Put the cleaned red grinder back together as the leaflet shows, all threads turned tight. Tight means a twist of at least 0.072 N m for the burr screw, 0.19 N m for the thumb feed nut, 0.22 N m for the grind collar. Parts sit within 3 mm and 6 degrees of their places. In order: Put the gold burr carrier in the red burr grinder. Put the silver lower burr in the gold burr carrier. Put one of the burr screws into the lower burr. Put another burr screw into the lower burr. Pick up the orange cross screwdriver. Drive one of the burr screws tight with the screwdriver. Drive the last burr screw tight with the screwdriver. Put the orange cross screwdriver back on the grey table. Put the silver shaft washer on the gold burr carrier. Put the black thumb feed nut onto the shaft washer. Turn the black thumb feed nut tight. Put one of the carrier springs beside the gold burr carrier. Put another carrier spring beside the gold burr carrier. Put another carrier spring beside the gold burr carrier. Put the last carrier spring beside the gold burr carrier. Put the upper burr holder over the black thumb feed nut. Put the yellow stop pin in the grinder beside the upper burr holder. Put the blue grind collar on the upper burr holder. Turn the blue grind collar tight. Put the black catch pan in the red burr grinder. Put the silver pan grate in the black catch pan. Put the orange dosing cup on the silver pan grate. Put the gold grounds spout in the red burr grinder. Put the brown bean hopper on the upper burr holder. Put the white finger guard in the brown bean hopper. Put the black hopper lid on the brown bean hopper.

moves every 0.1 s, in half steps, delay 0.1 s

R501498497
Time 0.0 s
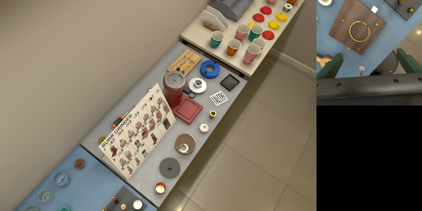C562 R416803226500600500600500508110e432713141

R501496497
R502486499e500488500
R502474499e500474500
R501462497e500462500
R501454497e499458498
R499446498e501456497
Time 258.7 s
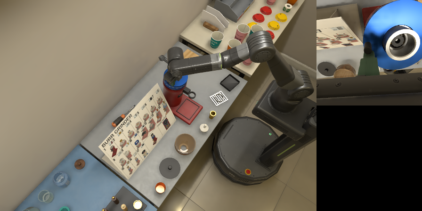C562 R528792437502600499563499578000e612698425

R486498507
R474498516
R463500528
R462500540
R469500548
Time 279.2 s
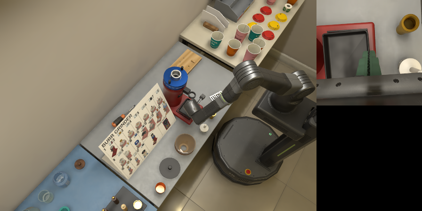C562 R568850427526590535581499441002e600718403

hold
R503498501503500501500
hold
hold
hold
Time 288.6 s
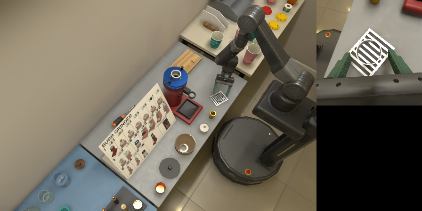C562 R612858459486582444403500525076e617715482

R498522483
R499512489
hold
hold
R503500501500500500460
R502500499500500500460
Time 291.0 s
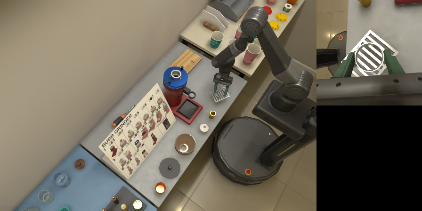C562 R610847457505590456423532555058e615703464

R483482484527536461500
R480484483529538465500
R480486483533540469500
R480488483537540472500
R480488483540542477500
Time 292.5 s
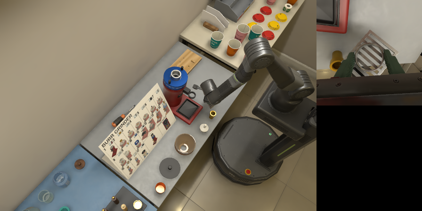C562 R590839443524592532542460581058e610701415

R468494478536546535500
R468494478532546540500
R466496477529544546500
R462496475524544551500
R457498473521544552500
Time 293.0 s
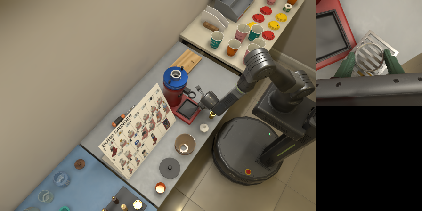C562 R582839438510586550580464547058e610704404

R448500471514540552500
R439506469510534549500
R424516484503524537500
R415528502499514523500
R439530516497508511500
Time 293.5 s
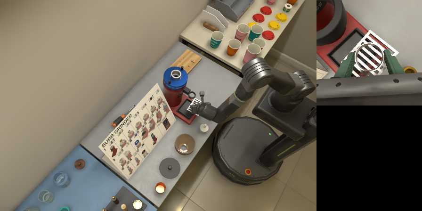C562 R562842432492581558599498516058e605712400

R473526521497506504500
R495514516
hold
hold
hold
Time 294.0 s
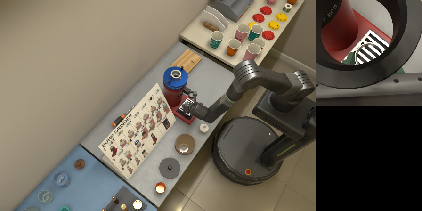C562 R558846435492582557599500514058e602716402

hold
hold
hold
R504498503
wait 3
R502500499
R501504502501500502500
R501506502501498502500
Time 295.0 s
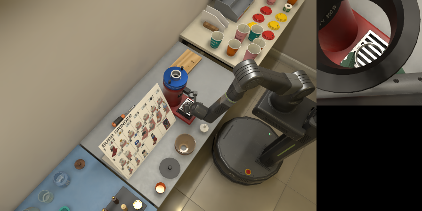C562 R558847435492582557599500514058e601717403

R503508501
R503508501
R503508501
R502508499
R502510499
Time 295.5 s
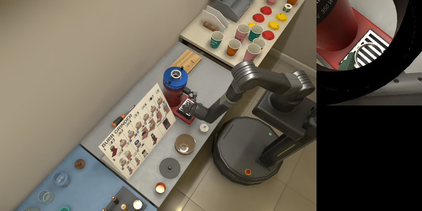C562 R558850435491582557599500514058e600719403

R503510501
R503508501
R503506501
R502504499
hold
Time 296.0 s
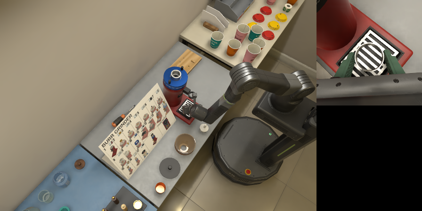C562 R558852435491582557599500514058e599721402

hold
R503500501
hold
hold
R503498501
hold
hold
hold
R502498499500500500510
R502498499500500500506
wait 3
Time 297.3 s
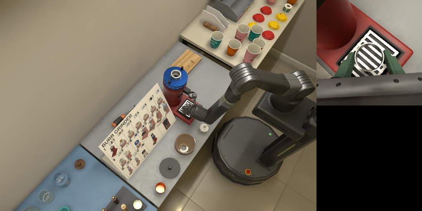C562 R558852435491582557599500514064e599721402

hold
R502496499
R503490494
R503482489
R504476486
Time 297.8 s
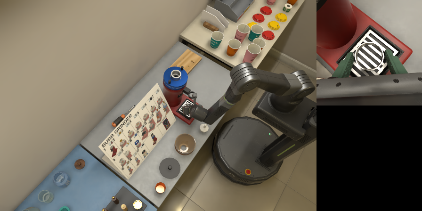C562 R559850433492582557599500514064e600719401

R508470476
R511462456500494500500
R511452431503486501512
R513444408503480501500
R508440390503474501500
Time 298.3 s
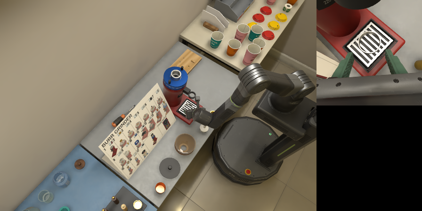C562 R560840419486581557597500523064e609711392

R501442382503470501500
R495450378505466502500
R487456376505464502500
R481464372504462503500
R473472372504462503500
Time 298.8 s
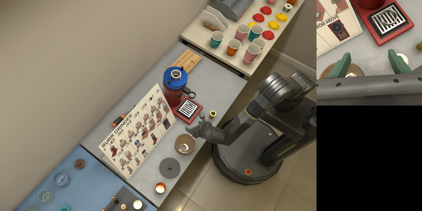C562 R558827386467578553585500552076e623705376

R468480370504460503500
R461488369504458503500
R457496371503458505500
R451504372503458505500
R447510374503458505500
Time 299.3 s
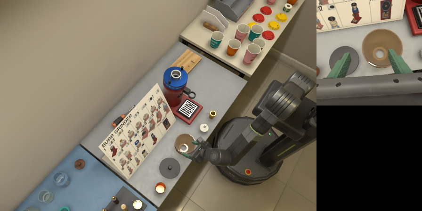C562 R547825350447575540560500580076e627713363

R444518376502458504500
R443526379500458504500
R440536382501460506500
R441544391501462506500
R444552405500466504500
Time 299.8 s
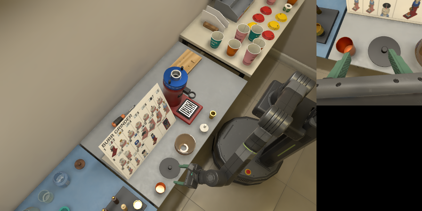C562 R532833318433572519527499596076e624732353

R451552428499472503500
R466548461499482503500
R480534488497490504500
R491518500
R497504504
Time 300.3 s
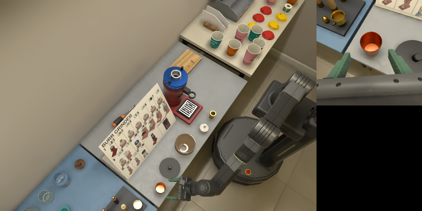C562 R524843307429570509512500599076e620746350

hold
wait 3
R499498503
hold
hold
R502500504
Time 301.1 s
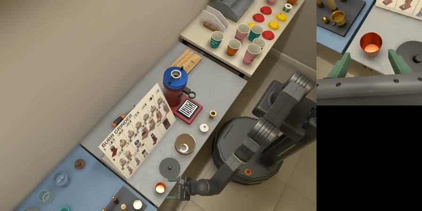C562 R524843308429570509512500599076e620747351

hold
hold
R494510505
R483524511
R475534513
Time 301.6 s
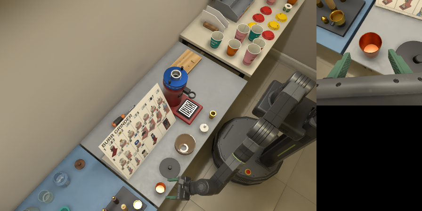C562 R521847309430570509512500599076e618749351

R472534510
R468534508
R467532506
R473528505
R480522506
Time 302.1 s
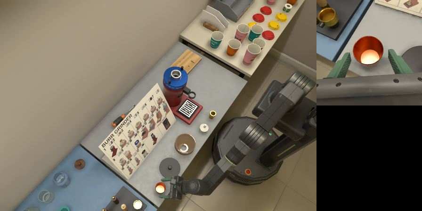C562 R514855310430571509512500599076e615763352

R488510504
hold
hold
R501498502500500500493
R501498502
hold
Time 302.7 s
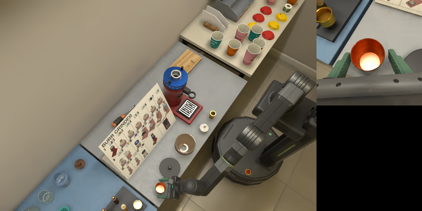C562 R512857311430571509512500599076e614766353

hold
R503498501500500500493
hold
R501498502500500500493
hold
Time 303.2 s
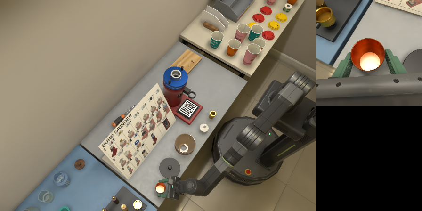C562 R512857311430571509512500599057e614766352

R501498502500500500493
hold
R503498501500500500493
hold
R501498502500500500493
hold
R502498504
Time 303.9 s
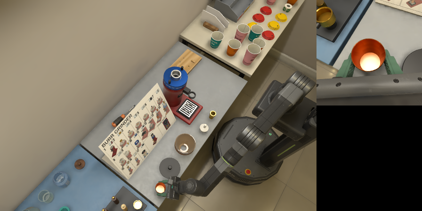C562 R512857310430571509512500599054e614766352

hold
hold
R504476503
R511454508500504500500
R527434531500516500500
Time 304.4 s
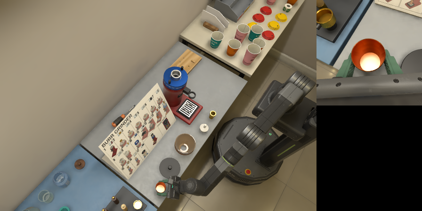C562 R514851312430571511515500599054e614761353

R544432558500528500500
R554428585500536500500
R558430603500540500500
R559434613500544500500
R560440618500548500500
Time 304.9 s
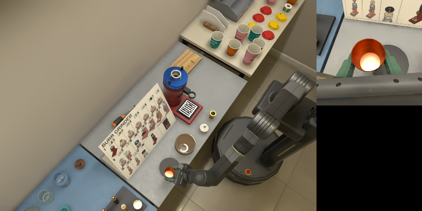C562 R526835333436571530543501590054e618734357

R560446622502550499500
R559452625502550499500
R557458626502550499500
R554466630502550499500
R554476632500550500500
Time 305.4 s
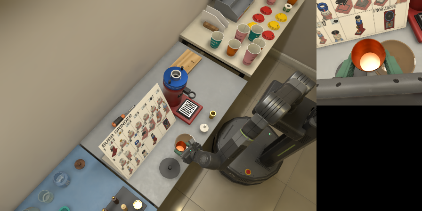C562 R541823366456571555578500563054e621716367

R551486636500550500500
R548496635502550499500
R544508635502548499500
R538520633500544500500
R535530631500542500500
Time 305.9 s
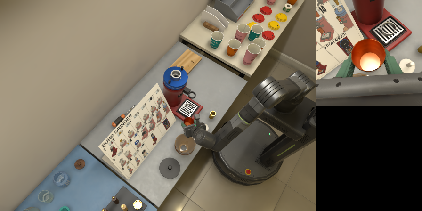C562 R554824405485571569598500520054e615710381

R531540628500540500500
R526546622502536499500
R520552611500532500500
R513554595500526500500
R507544564500516500500
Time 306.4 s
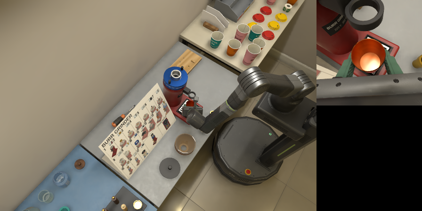C562 R558836432506571570600499493054e603717396

R504532534500508500500
R504516512
R502504504
hold
hold
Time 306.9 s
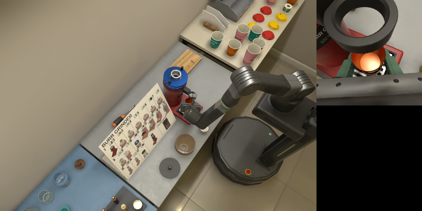C562 R558841436508571570599499489054e600721398

hold
hold
R504498498
hold
R504498498
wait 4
R502502499
R502508499
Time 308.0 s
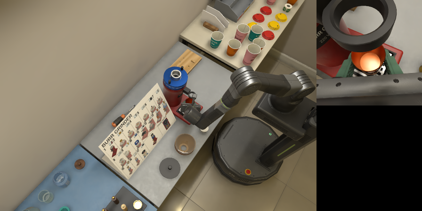C562 R559841436508571570599499489054e600721398

R503510501
R503508501
R503506501
R502506499
R502508499
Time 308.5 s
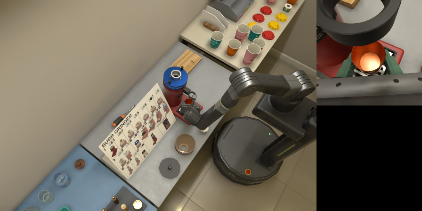C562 R559844436508571570599499489054e599724398

R502508499
R503508501
R503506501
R503504501
hold
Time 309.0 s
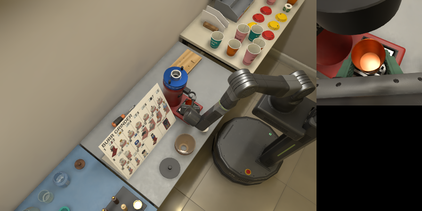C562 R559847436508571570599499489054e598725397

hold
R503500501500500500512
hold
hold
hold
R502496499
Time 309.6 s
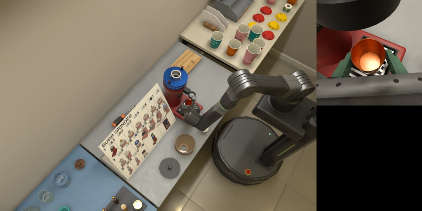C562 R559847436508571570599499489066e598726397

R500490491
R500480482
R501474477
R499472473
R499468471
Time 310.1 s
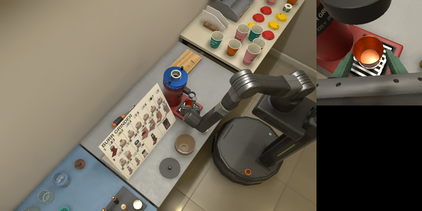C562 R558842430508571570599499489066e600723395

R500466466497498499493
R507470458486486491500
R520478451474472480500
R539486457462458470497
R559492471454448463500
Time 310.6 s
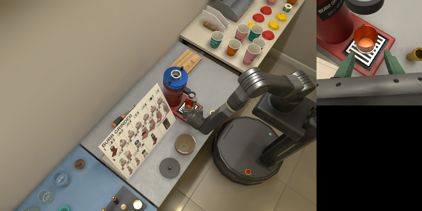C562 R562836420506581558599486510056e608712393

R569498489450444465500
R570504500451446471500
R569508507455446479500
R566510510458446484500
R566510515461446491500
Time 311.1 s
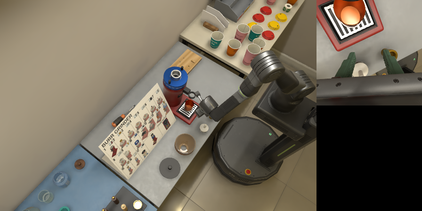C562 R581838420506598520571482568056e616698403

R567514517465448498500
R567518517471450501500
R559524514480454504500
R541528510486466503500
R521528505492480502500
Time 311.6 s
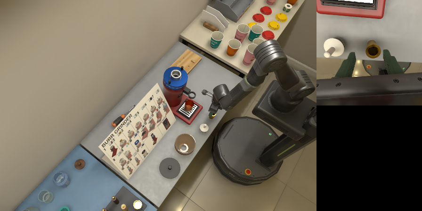C562 R595844423500600501540499592056e616695411

R508516503
hold
hold
hold
R505516502500498500500
R509532504
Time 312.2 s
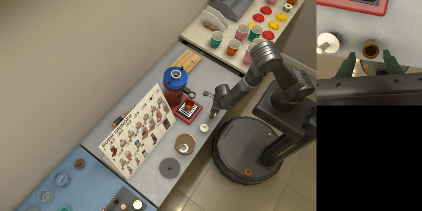C562 R596847423500600500537500593056e613698411

R506536503
R504528503
R503516501
hold
hold
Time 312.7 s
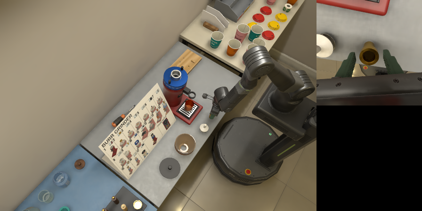C562 R597853424500600500537500593056e609704410

R503498501500500500460
R503498501500500500460
R503498501500500500460
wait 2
R500500500500500500460
hold
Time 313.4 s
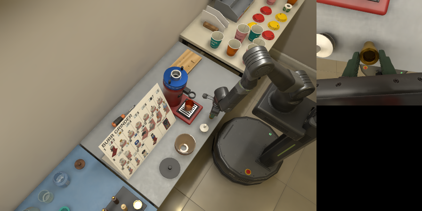C562 R597853424500600500537500593038e609703410

hold
R503500501
hold
hold
R503476501
R501450502
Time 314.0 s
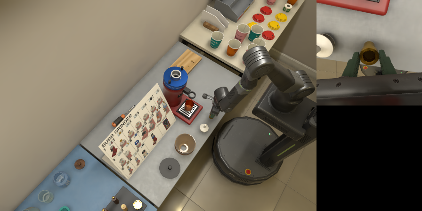C562 R597850424500600500537500593038e610702410

R496420502
R488402504
R479392507
R469392510
R458396511
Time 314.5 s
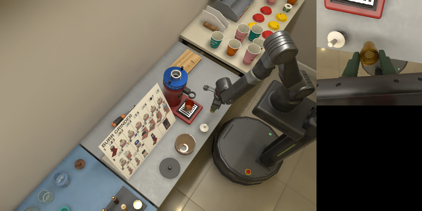C562 R591823425500600500537500593038e629683416

R450400513
R443404516
R437408517
R431416518
R424424519
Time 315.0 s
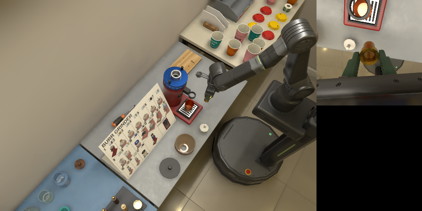C562 R576801429500600500537500593038e640676421

R416444521
R417468523
R443502516
R474524507501500502500
R495522503
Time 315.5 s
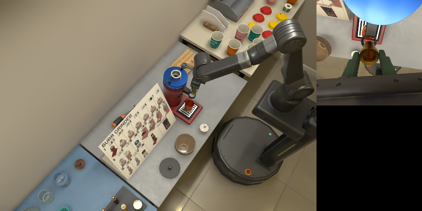C562 R559797433501600500537499593038e631681423

hold
hold
hold
hold
R503502501
R503508501
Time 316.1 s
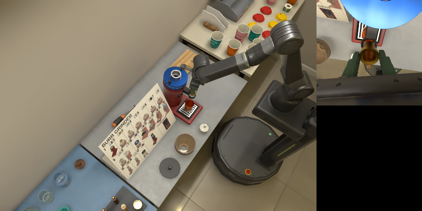C562 R559798434500600500537500593038e631682423

R503510501
R500508500
R502508499
R503508501
R504508500
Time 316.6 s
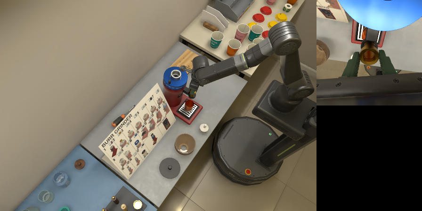C562 R558801433500600500537500593038e629683423

R504508500
R504508500
R503508501
R503510501
R504510500
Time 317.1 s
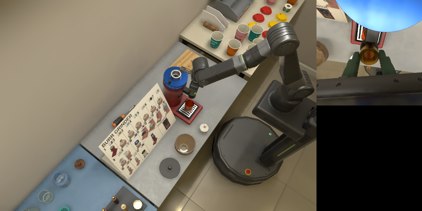C562 R559804433500600500537500593038e627684423

R504508500
R503506501
R503508501
R502510499
R502510499
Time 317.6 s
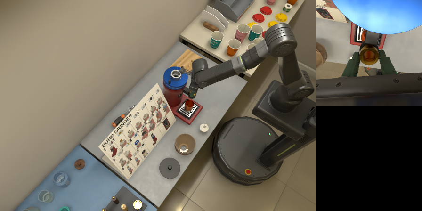C562 R559807433500600500537500593038e626685422

R503508501
R503508501
R504508500
R503506501
R503502501
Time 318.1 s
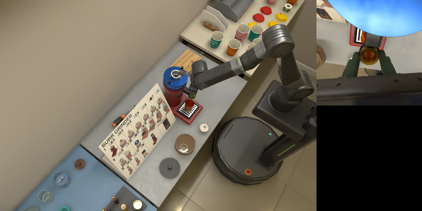C562 R559810433500600500537500593039e624686422

hold
hold
R503500501501500502511
hold
R502500499500500500500
hold
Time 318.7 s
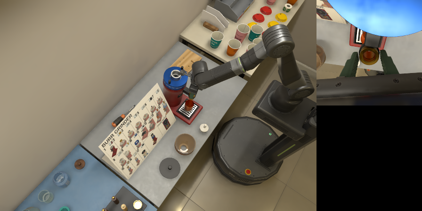C562 R559810433500600501537499593049e624686422

R503488501
R505472502
R501460488500496500477
R495456464500490500500
R484474431500482500500
